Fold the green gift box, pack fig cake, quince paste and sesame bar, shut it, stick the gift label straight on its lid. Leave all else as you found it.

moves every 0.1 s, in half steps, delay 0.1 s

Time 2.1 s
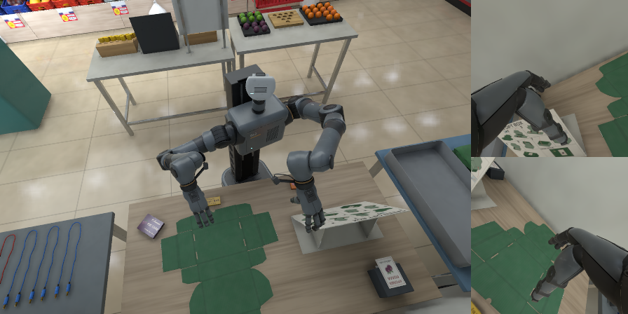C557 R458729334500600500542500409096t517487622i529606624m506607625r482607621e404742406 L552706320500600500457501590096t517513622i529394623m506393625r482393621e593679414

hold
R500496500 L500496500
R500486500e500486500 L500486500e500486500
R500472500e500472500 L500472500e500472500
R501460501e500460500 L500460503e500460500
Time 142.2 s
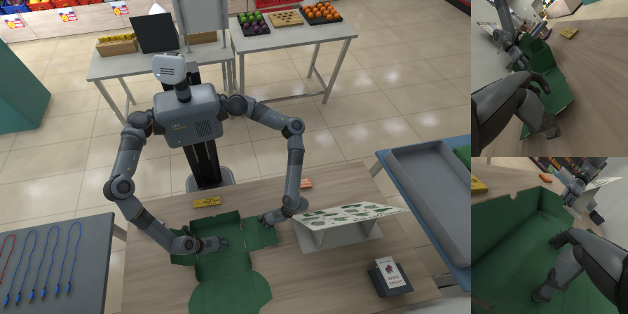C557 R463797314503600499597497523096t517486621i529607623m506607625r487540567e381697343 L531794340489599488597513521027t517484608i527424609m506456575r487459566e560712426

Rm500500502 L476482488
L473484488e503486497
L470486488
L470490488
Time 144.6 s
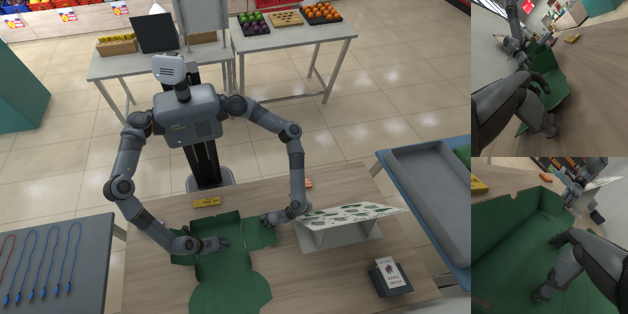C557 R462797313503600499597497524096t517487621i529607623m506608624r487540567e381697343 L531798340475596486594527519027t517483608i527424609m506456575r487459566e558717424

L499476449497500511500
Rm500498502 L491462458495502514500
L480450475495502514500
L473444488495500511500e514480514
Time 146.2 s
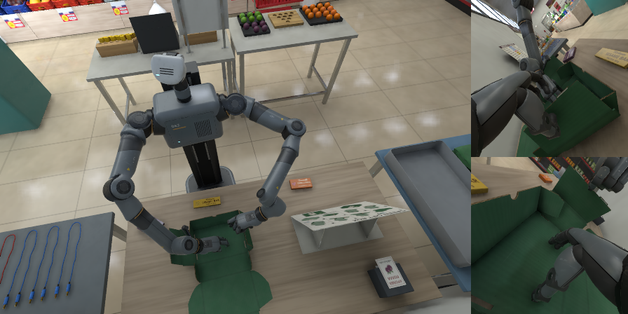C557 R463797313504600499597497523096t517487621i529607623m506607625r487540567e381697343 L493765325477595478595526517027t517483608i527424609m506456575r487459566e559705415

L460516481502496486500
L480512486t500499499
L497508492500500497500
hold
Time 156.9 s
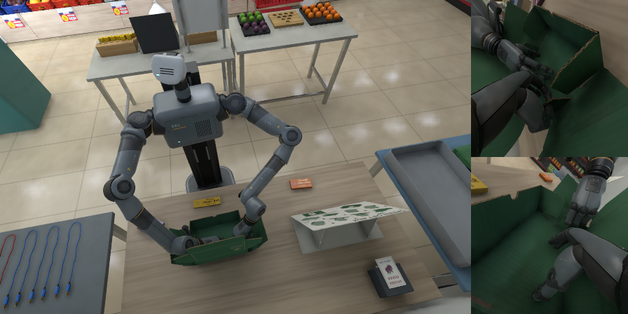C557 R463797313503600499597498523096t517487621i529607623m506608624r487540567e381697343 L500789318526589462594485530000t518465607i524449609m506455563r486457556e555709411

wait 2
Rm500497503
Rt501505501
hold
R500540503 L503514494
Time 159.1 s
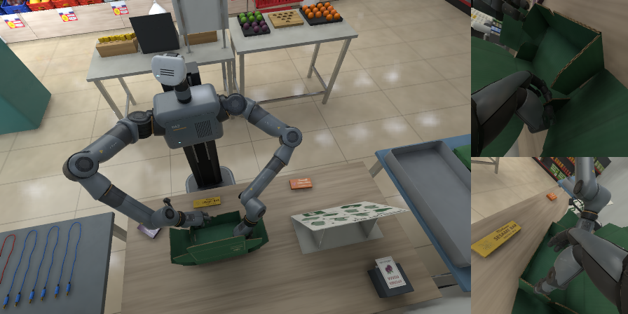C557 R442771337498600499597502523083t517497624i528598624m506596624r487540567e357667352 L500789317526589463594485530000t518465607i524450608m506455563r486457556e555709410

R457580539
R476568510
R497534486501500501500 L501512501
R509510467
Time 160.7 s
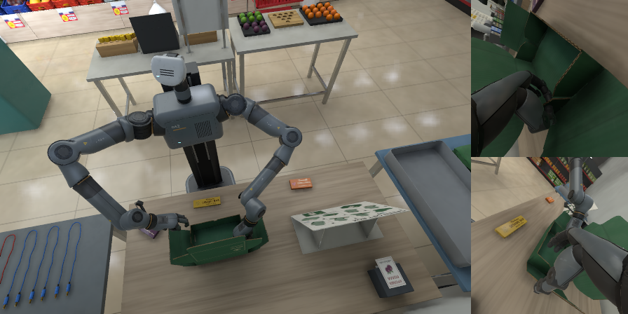C557 R418762327507600494597494524081t517498624i528596624m506596624r487540567e336669368 L500789317526589463594485530000t518465607i524450609m506455563r486457556e555709410

R413508428494498489500
R415532436494498489500 Lt501487496i499514489
R424554444493500490500
R451580459493500490500
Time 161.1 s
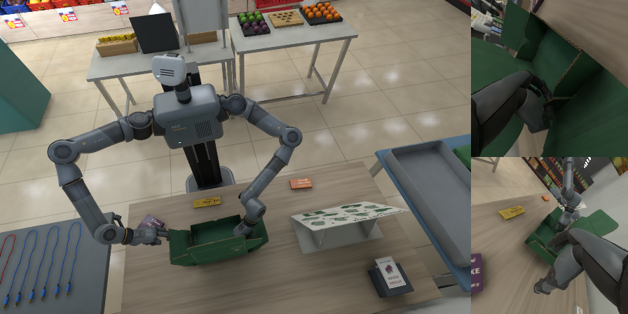C557 R400763311516598490596487525081t517498624i528596624m506596624r487540567e332674370 L500789317526589463594485530000t517465607i524450609m506455563r486457556e555709410

R480598478493500490500
R496574493494500494500e511534483
R501530499
hold
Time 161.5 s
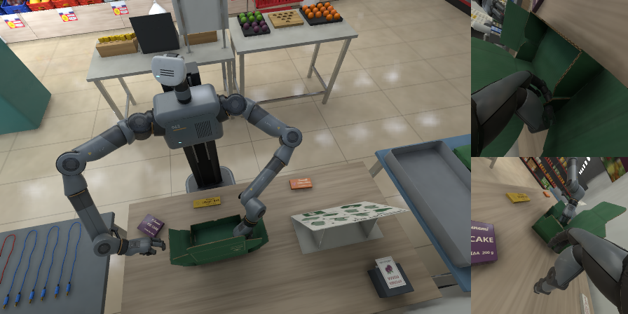C557 R393780306523596486595481526081t517498624i528596624m506596624r487540567e335683366 L500790317526589463594485530000t517466607i524450608m506455563r486457556e555709410

R501500501 L500512503
R501500501 Lt502485494i499515488
R527482504501500490500 Lt503481492i499518485
R558458509502498477500 Lt503480491i499518484
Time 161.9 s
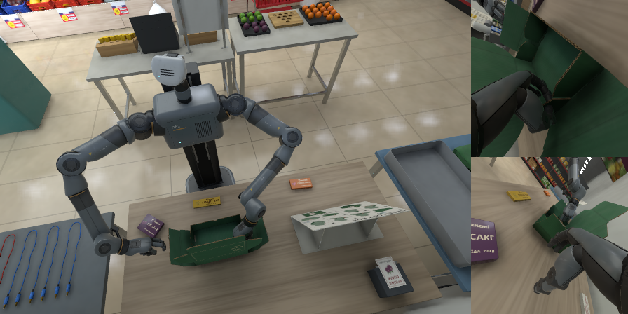C557 R394780306522596485595482526081t517498624i528596624m506596624r487540567e335683366 L500790317526589463594485530000t517465607i524450608m506455563r486457556e555710410

R578456514505496469500
R585468515508494463500t500501500i500498500m500499500
R588488515509490459500t500503500i500497500m500498500
R585500512510490457500t500508501i500495501m500496500r500500498
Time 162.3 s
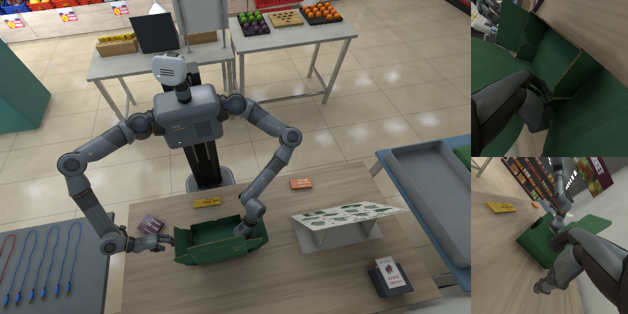C557 R409772309543590490588461528080t517498624i528595624m506595624r487540567e335686365 L500790317526589463594485530000t517465607i524450608m506455563r486457556e555710410

R585510512510490457500t500514501i499492501m500492500r500500497
R580516512508492460500t500518500i499490501m500491500r500500497e543564469
R560518516506494470500t501523498i499488500m500488499r500500497 Le497494492
R534516516502498483500t501516497i499490499m500490499r500500497 L500510503
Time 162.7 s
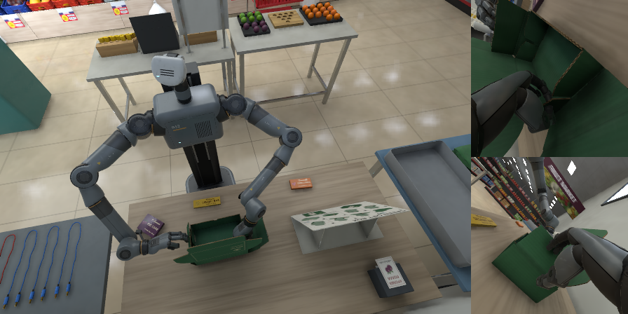C557 R428772312569572500569434530057t517512625i527586625m506587624r487540564e343698359 L500790317526589463594485530000t517465607i524450608m506455563r486457556e555710410

R522516518501498490500t500487499i501505499m500504500r500500504 L500508503
R520514519501498493500t499489501i500501500m500499501 L500504503
R522514512500500500500t499486501i501507500m500504501r500500504 L500500503
R523514508497502511500t500497500i500503500m500500501 L500498503
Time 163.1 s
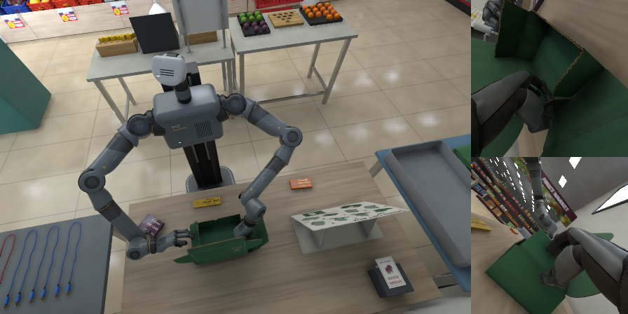C557 R434775316576565503561427530051t517514624i527582625m506583624r487540566e346704358 L500790317526589463594485530000t517465607i524450608m506455563r486457556e555708410

R521512504495504520500t500498500i500504500m500502500
R517512502495506526500t500502500i500500499m500498500 L497498503
R514514502494506527500t500503500i500499500
R513514501494508527500t500510499i500494500m500495499r500500498
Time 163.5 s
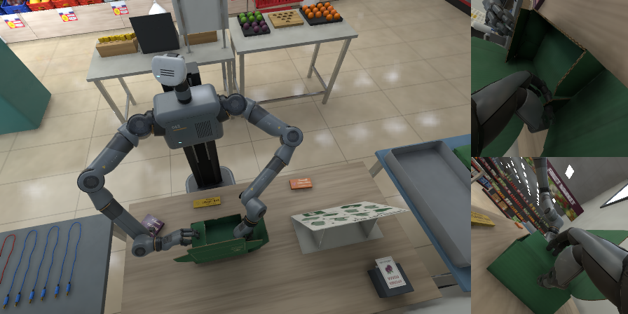C557 R439778317568574499570436530056t517511624i527585624m506583625r487540567e346702357 L500789317526589463594485530000t517465608i524450608m506455563r486457556e555708410

R510512501495506526500t501520497i499489500m500491498r500500497
R507510498495506523500t502526495i499484499m500487497r500500497
R504510498495504520500t501516497i499489499m500493499r500500497
R506510500496504518500t500510498i499491499m500496500r500500497 L497502500
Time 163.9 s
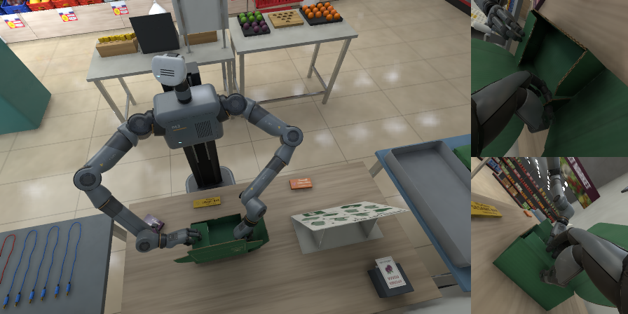C557 R440781317553585493582451529035t518524623i526578624m506573623r487540564e345697357 L500789317526589463594485530000t517465608i524450608m506455563r486457556e555708410

R507508501496504518500t499502500i500496500m500499501
R508510500496504518500t499498501i500499500m500500501r500501499
R507514498496504521500r500501501
R506518500496504524500t500502500i500498500m500498500
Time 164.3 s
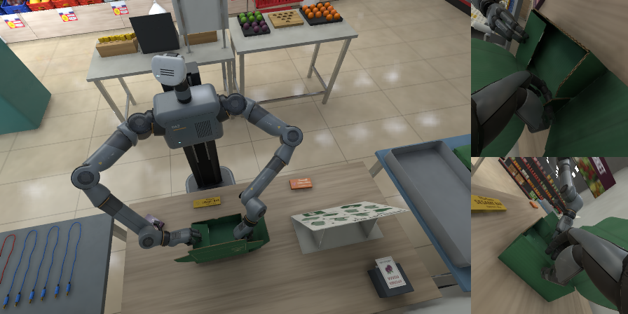C557 R440782317540591489589464527029t517527623i526574624m506570623r487541561e346693356 L500789317526589463594485530000t517465608i524450608m506455563r486457556e555708410

R503516500495504526500t500504499
R501514499495506526500r500499501
R499512499493506524500
R499512499496504521500i500498500m500498500 L494502500501502499500t504480489i499518485
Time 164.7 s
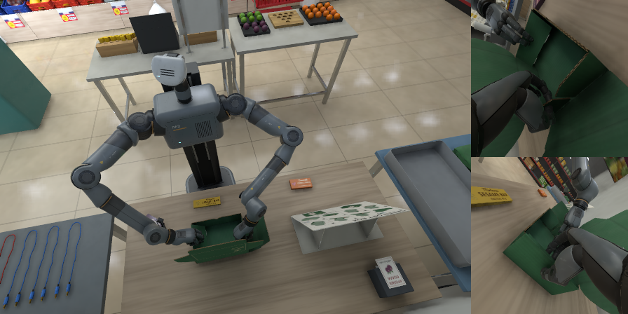C557 R440786317522596484595482525027t517527622i526573624m506570624r487541563e350687353 L500789317526589463594485530000t517465608i524450608m506455563r486457556e555708410

R496512499496504518500t500502500
R494510497496504516500t500503500m500497500
R494506497499502510500t501504500i500498500
R494504497t501505499i500497500m500496499
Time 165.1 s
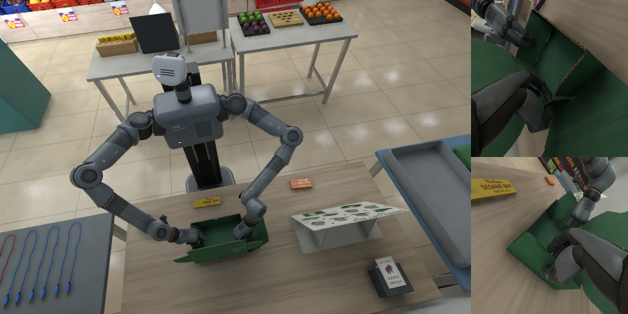C557 R439787316508598480597496522026t516528623i526572624m506569624r487540563e355682350 L500789317526589463594485530000t517465608i524450608m506455563r486457556e555708410

R491504497501500499500t501506499i500496500m500495499
R491504497501498493500t501506499i500496500m500494499r500500499
R494504497501498496500t500507499i500495499m500494498
R496504499500500500500t501507499i500494499m500493498r500501499
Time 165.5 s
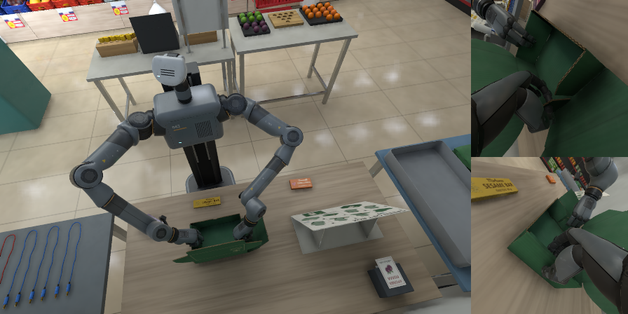C557 R438788316509598480597496523021t517531622i526570625m506567624r487540563e355682350 L500789317526589463594485529000t516465608i524450608m506455563r486457556e555707410

R499502499501500496500t501508498i500494499m500493498r500501499
R497500497502498486500t501509498i500494499m500492498r500501498 L503502500
R494500497505496480500t501510497i500494499m500492497
R491500497505494477500t501512497i500494499m500492497
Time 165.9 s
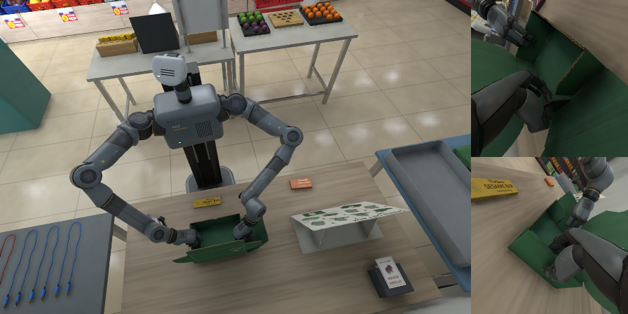C557 R437788316514597482597491523016t517533622i525567624m506565624r487541561e352685352 L500789317526589463594485529000t516465608i524450608m506455563r486457556e555707410

R493500499505494477500t501512496i500493498m500490496
R494500497505496477500t501513496i500492498
R496500499504496482500t501514496i500491498m500489496
R496498499501498487500t502514495m500488495r500500499
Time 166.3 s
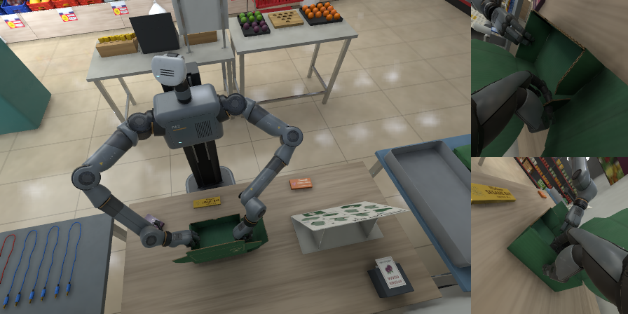C557 R437788316530594487593474526014t517535622i525566624m506564624r487542560e347692355 L500789317526589463594485529000t516465608i524450608m506455563r486457556e555707410

R499498499501500493500t502515495i500490498m500487495r500500498
R500500500500500497500t502516494i499489497m500486494 L501504501
R504500501497502511500t502517494r500501498
R506500503495504526500
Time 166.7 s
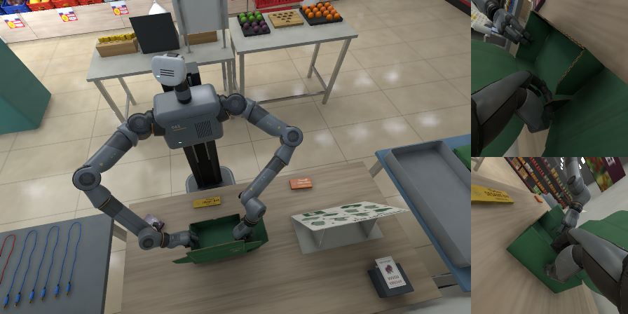C557 R436788316536593488591469527013t516535622i525566625m506564625r487542559e346694356 L500789317526589463594485529000t516465608i524450608m506455563r486457556e555707410

R509502503494506533500
R509504503494508533500t503520492m500486493r500500499
R507506501494508530500t503523491i499489497
R504506501494506527500t503525490m500487494
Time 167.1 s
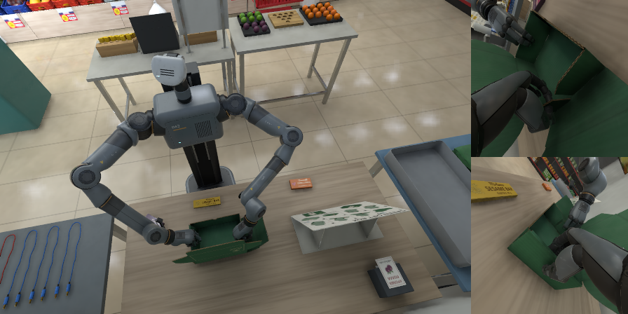C557 R437788316515597482597490524013t516533623i525564624m506562623r486543557e352685352 L500789317526589463594485529000t516465608i524450608m506455563r486457556e555707410

R500506500496504518500t503527489
Rt504529487m500487494
Rt504530487i500491497
hold
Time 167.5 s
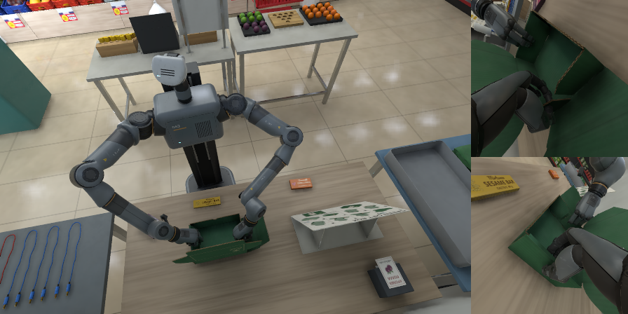C557 R438787316502598479598503521013t516532623i525563624m506562623r486542557e358679349 L500789317526589463594485529000t516465608i524450608m506455563r486457556e555707410

Rt504532486i500490497m500486494 Lt505479488i499517486
R497506500503498491500
R496506499505494477500
R493504499508492469500
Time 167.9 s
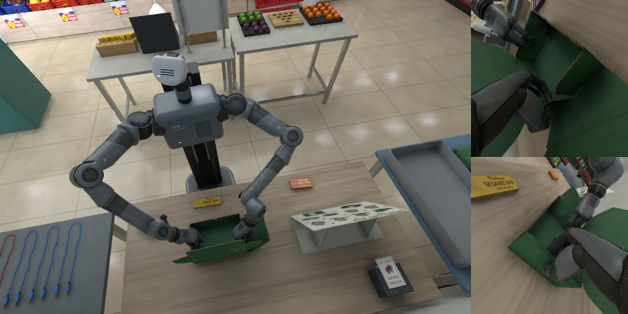C557 R438788316505598480598499522013t516532623i525563624m506562623r486542557e356680350 L500789317526589463595485529000t516465608i524450608m506455563r486457556e555707410

R491504497508492469500
R494504497506492470500i499488496m500485493
R494502497505494469500e479542516
R494500497506494470500t504528487i499486495m500483491
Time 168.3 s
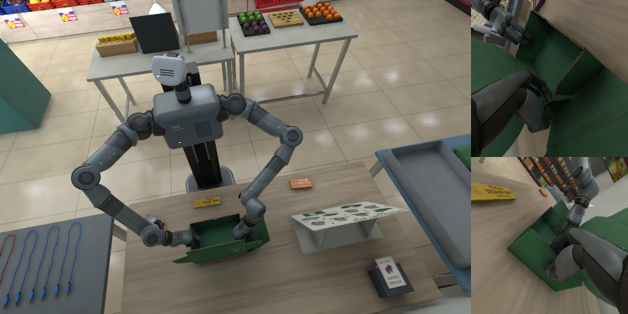C557 R437788316528595486594477526012t516535623i525565625m506563624r486542557e347692355 L500789317526589463594485529000t517465608i524450608m506455563r486457556e555707410

R494500497505494474500
R496500499502496483500t504525489i499486495
Rt503517494i500489497m500485493r500501499
Rt503515495i500490497
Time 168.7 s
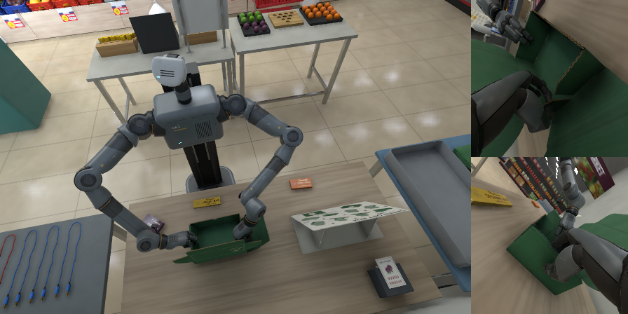C557 R436788316544589490587460528011t516537622i525565625m506564625r486542557e346698356 L500789317526589463594485529000t517465608i524450608m506455563r486457556e555708410

Ri500490497
R503498500499502507500t502516494i500490497
R504498501496506521500
R507500501495506528500
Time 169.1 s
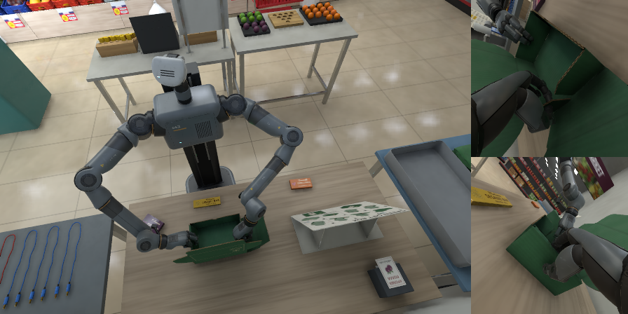C557 R436788316542590490588462528011t516536622i525565625m506563625r486543556e346697356 L500789317526589463594485529000t517465608i524450608m506455563r486457556e555708410

R507502501494506530500
R507502501494508530500t503519493i500491497m500486493r500500501
R507504501494508530500
R507506501494506530500t503522491
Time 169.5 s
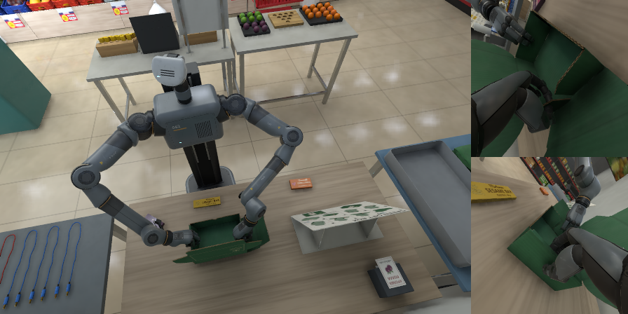C557 R437788316521596483595484525011t516534623i525563624m506562623r486543556e349688353 L500789317526589463594485529000t517465608i524450608m506455563r486457556e555708410

R506506500495506528500t504526489i500491498m500486493
R503506500496504518500t504530486i500491497m500486493
hold
R499508499500500503500i500492498
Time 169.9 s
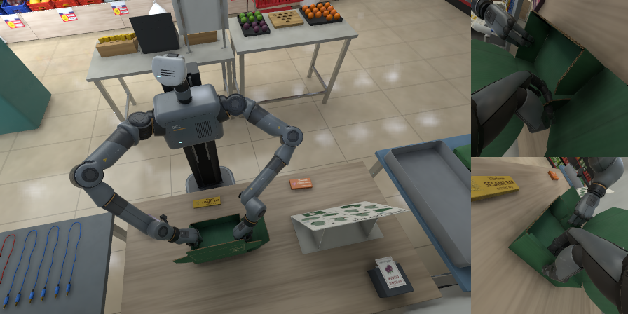C557 R437788316502598479598502521011t516533623i525561623m506560622r486543557e357679349 L500789317526589463594485529000t517465608i524450608m506455563r486457556e555708410

Ri500492498
Li499517487
R499510499504500504500t504527488i500493498m500487494
R498514496514500505500t503523490i500495499m500489495
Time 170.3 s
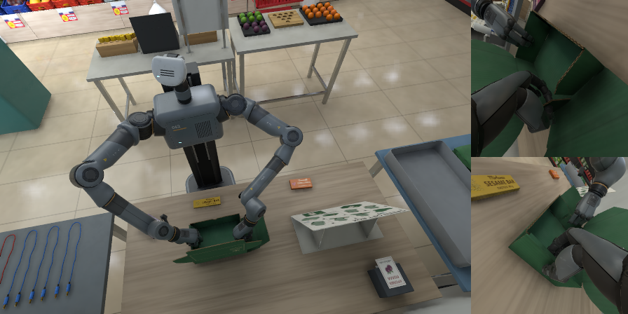C557 R437788316502598478598503521011t516533623i525561623m506561622r486543557e358679349 L500789317526589463594485529000t517465608i524450608m506455563r486457556e555708410

R498520493524500507500t503521492i501497499m500490496
R498526493528500508500t502519493i501498500m500492497
R498528493526500508500t503519493i500494498m500494499
R497532494t503518494i500494499
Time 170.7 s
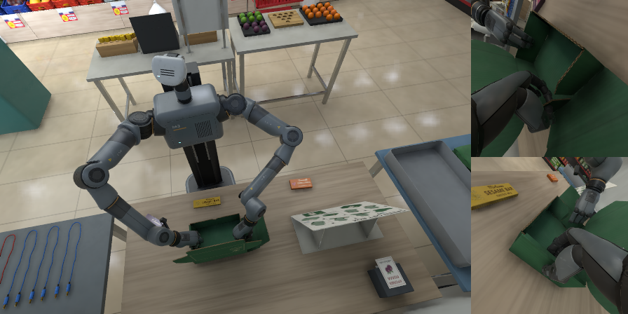C557 R438788315499600493598503522012t516533623i525562623m506561621r486543557e365677347 L500789318526589463594485529000t517465608i524450608m506455563r486457556e555708410

R496530499m500493499
R496530499t502517495m500493499
R494532500
R494532500i500494498
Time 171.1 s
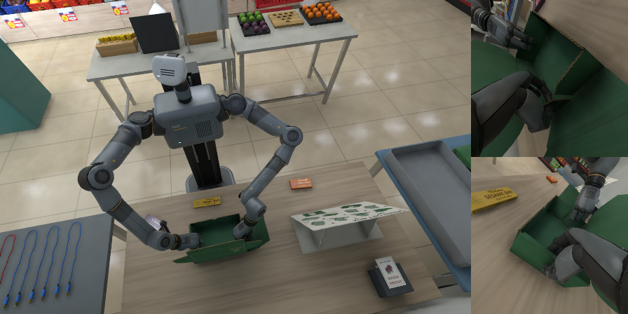C557 R438789315497600498598503522014t517532623i525563624m506563623r486543556e368678345 L500789318526589463594485529000t517465608i524450608m506455563r486457556e555708410

R494532500
hold
hold
R492530503494502497500t502521493i499493499m500492498 L500504494t506479487i499517487
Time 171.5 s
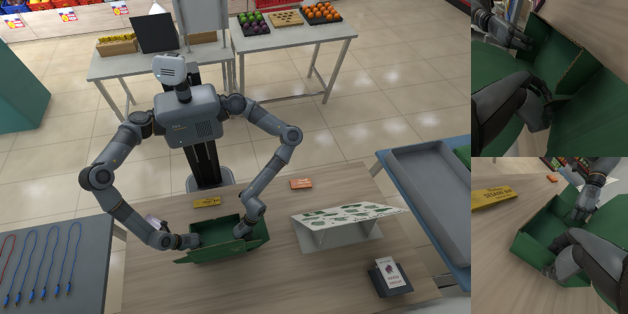C557 R438790315497600497597503522014t517531623i525562623m506562623r486543555e369678345 L500789318526589463594485529000t517465608i524450608m506455563r486457556e555708410

R490530504484502493500t504531487i499488496m500487495r500499501
R490528504480500492500t504532486i499487496
R490524504480500492500t504529488i499489496m500488495
R494516503491498489500t504523492i499492498m500491497
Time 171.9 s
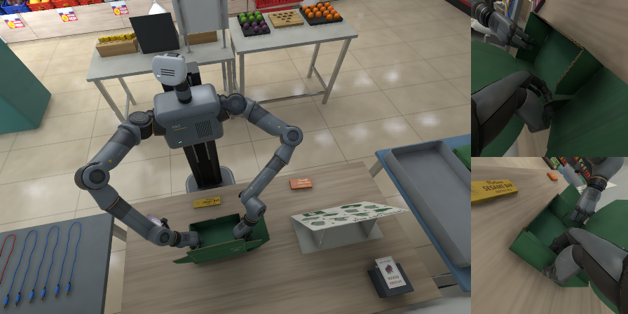C557 R438790315502599486598501521013t516532623i525562623m506562623r486543556e362680347 L500789318526589463594485529000t517465608i524450608m506455563r486457556e555708410

R499506504500496486500t503516495i500494499m500493498
R502498507505496483500t501505499i500498500m500497499
R504490507505496480500t499500500i500499499m500499499
R504484504504496479500t500499500i500500499m500501499
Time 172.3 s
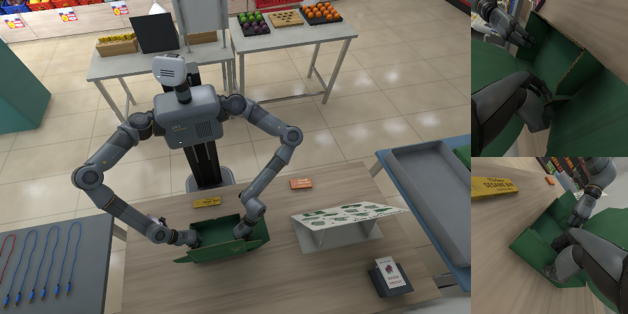C557 R438790316512598483597492523014t516532623i525564624m506563624r486542557e354685351 L500789318526590464594485529000t517465608i524450608m506455563r486457556e555708410

R506482503504496479500t500502499i500499499m500500499
R501484501504494476500t500503499i500499500m500501500
R500486500505494474500t500502499i500502500m500503500
R499488499505494474500t500494499i501509500m500511500r500499503
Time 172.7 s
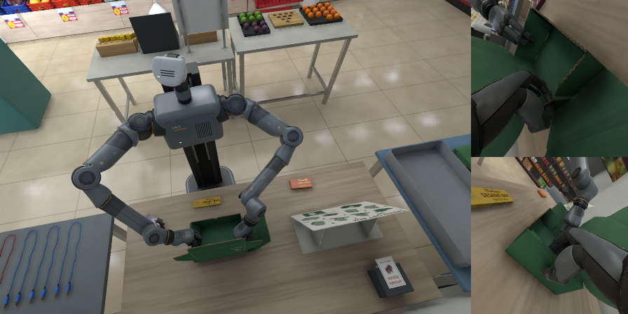C557 R439786317528595487594476525021t516526624i525565624m506564623r486542557e348691354 L500789317526590464594485529000t517465608i524450608m506455563r486457556e555708410

R500490500505496474500t501499499i500505500m500505500r500499505 L500502500
R499492501505496480500t501495499i501509500m500507501r500498506
R499496501504496484500t501494500i501511501m500505501r500499505
R500498500501498490500t501493500i501511501m500505501r500499504
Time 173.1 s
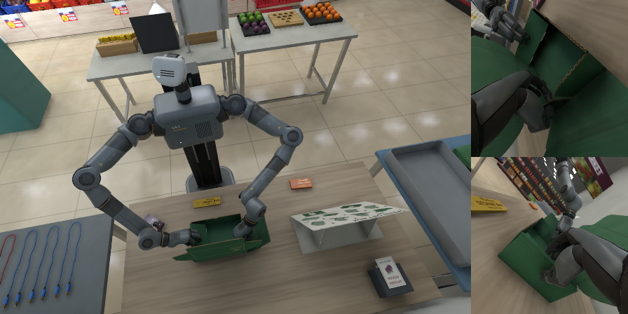C557 R439783317545589492587459527035t516521623i526573624m506572624r487541561e345696356 L500789317526590464594485529000t517465608i524450608m506455563r486457556e555708410

R500500500500500497500t500499500i500499500m500500501r500500504
R500504500499502507500t500508500m500497500r500500502
R503508500498502514500t500511500i500494500m500496499r500500499
R503510500496504518500
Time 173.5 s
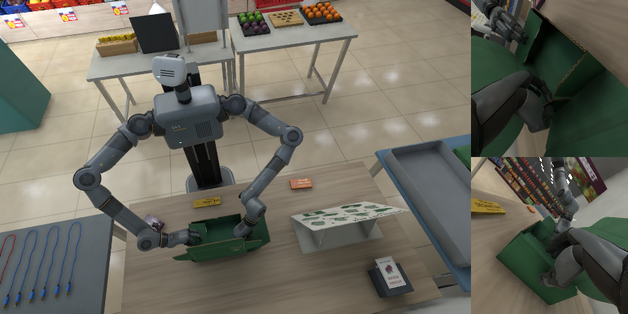C557 R439783317547588493586457527043t517517623i526579624m506575625r487540566e345697357 L500789318526590464594485529000t517465608i524450608m506455563r486457556e555708410

R504510501496504518500i500497500m500497499
R503512500496504521500i500496499m500496499r500500499
R504512498496504524500t501504499i500496499
R503512500495504526500i500497500m500497500
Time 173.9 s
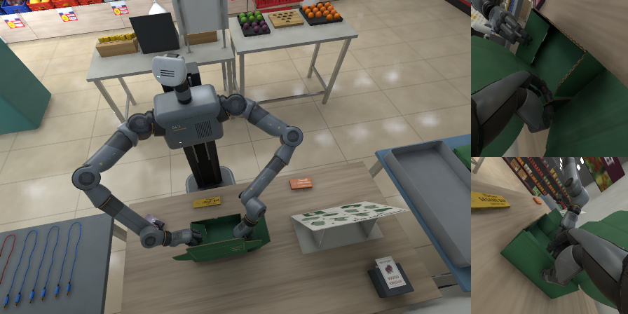C557 R439785317533594489592470526033t517524623i526575624m506571624r487540564e347693355 L500789318526590464594485529000t517465608i524450608m506455563r486457556e555708410

R501512499495506526500t501504499i500497500
R499510499495504523500t500504500i500497500m500497500r500501499
R497510497496504518500t500505500i500496500m500496500 L500502497
R496508499496504516500t500506499
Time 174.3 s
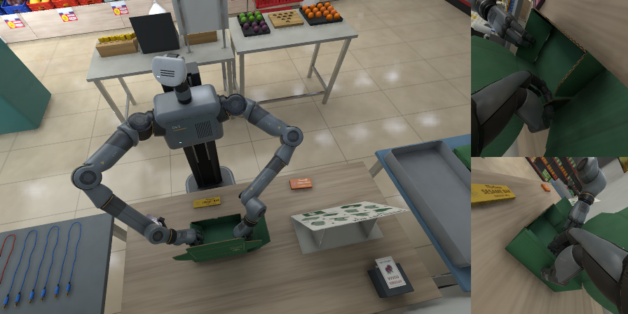C557 R439788317515598484596489524027t517527622i526572624m506569624r487540564e352686352 L500789318526590464594485529000t517465608i524450608m506455563r486457556e555708410

R496508499498504514500t500507498i500495499m500495499r500500499
R496506499t501507499i500495499m500494499
R494504497t501506499i500495499m500494499r500500499
R491504497500498497500t501507499i500495500m500494499r500500499
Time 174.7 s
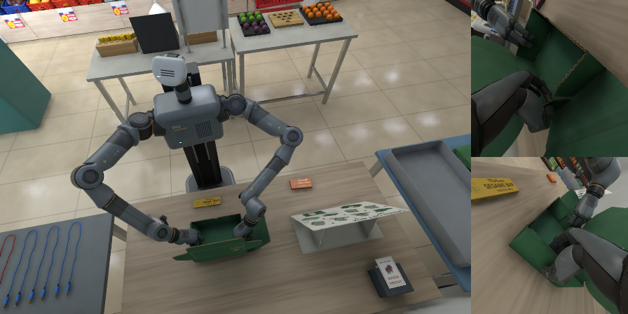C557 R438789317506598482598498521017t517533622i525567624m506565623r487541563e356682350 L500789317526590464594485529000t517465608i524450608m506455563r486457556e555708410

R489504497500498494500t501508498i500494499m500493498r500500499
Rt501509497i500493498m500491497r500500499
R494506497501500501500t501509497i500492498 L501502499
R494506497503500494500t501510497m500490497r500500499
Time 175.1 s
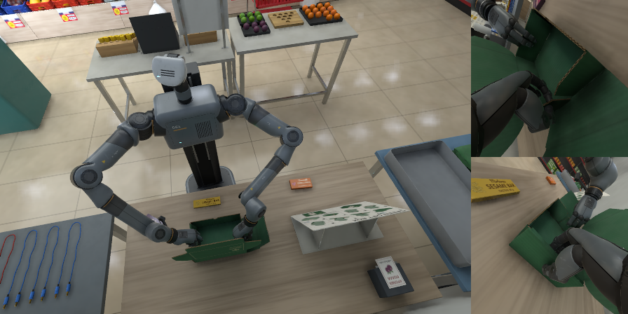C557 R437789316509598482597495523015t517534622i525567624m506565624r487541561e354684351 L499789317525590463595485529000t517465608i524450608m506455563r486457556e555708410

R491504497504498484500t501511497i500492498
R489504497505496480500t501512496i500492498m500490496
R487504496505496477500t502513496i499491498m500489496r500501499
R490502496505496477500t502513496i499490497m500488495 Lt506479486i499517488
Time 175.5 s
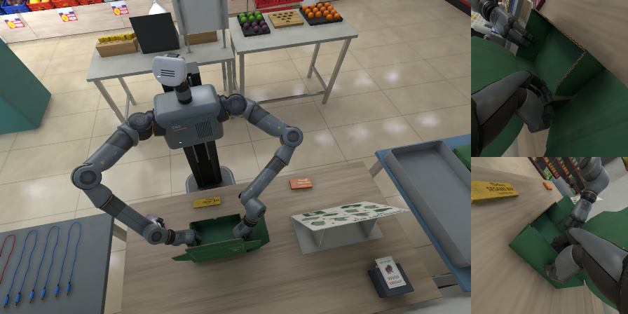C557 R436789316518597485596486524014t517535622i525567624m506565624r487541561e350688353 L499789317525590463595485529000t517465608i524450608m506455563r486457556e555708410

R490502496504496479500 L506502500
R491502497502496483500t502513495i499488496m500486494r500500499
R494500497501498487500
R496500499501500493500t502514495i499488496m500485493
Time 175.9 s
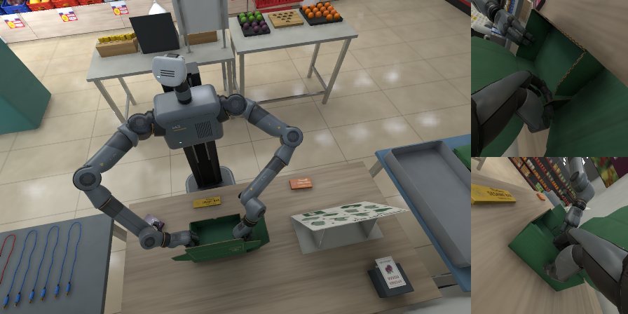C557 R436789316532594489592472526012t517537621i525567624m506565625r487542560e346695356 L499789317525590463595485529000t517465608i524449609m506455563r486457556e555708410

R496500499500502500500
R500500500498504514500t502516494i499487496m500485493r500500499
R503502500496506527500
R506502500495506531500t502517493i499486495m500484492r500500499
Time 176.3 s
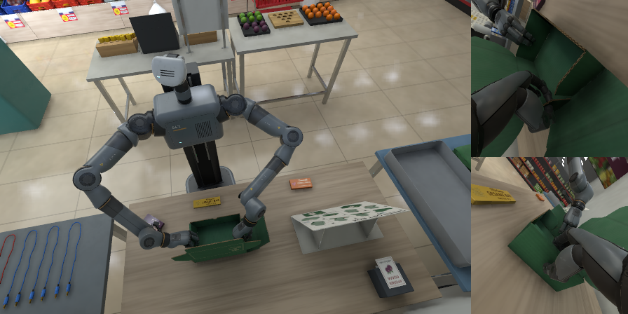C557 R436789316530595488593474526011t517538621i525566624m506565625r487542559e346694355 L499789317525590463595485529000t517464608i524449609m506455563r486457556e555708410

R504504501492506531500t502519492
R503506500494506530500
R501506499495506526500t503522490r500501499
R499506499498504517500t503524490m500485494
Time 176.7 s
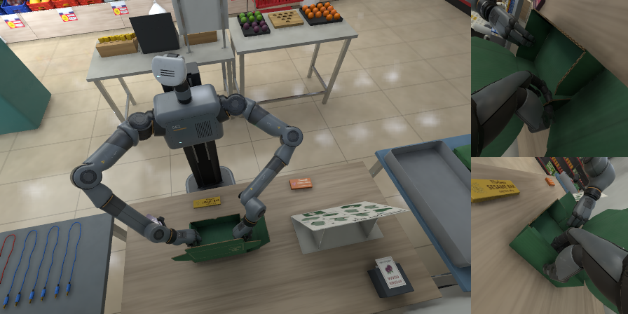C557 R436789316508598482597496522011t516536622i525564623m506563623r487542558e354684351 L499789317525590463595485529000t517464608i524449609m506455563r486457556e555708410

hold
hold
hold
R496512496506500503500t503521491i500491498m500490496
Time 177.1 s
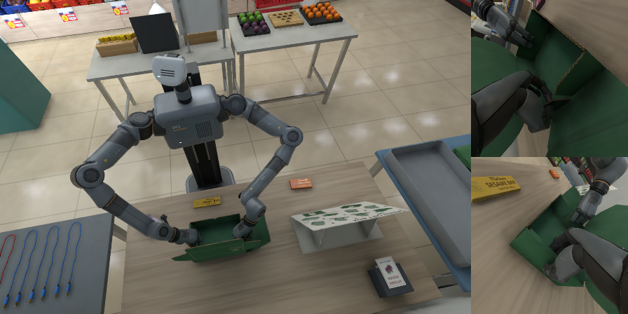C557 R437789316501598481598503521011t516535622i525563623m506562623r486543557e358680349 L499789317525590463595485529000t517464608i524449609m506455563r486457556e555708410

R496516493517500505500t503518493i500493499m500491497r500500499 L504504498
R496522493524500509500t502516494i500494499m500492498
R496528493527500509500t502514495i500494499m500493498
R496530493521500507500i500495499
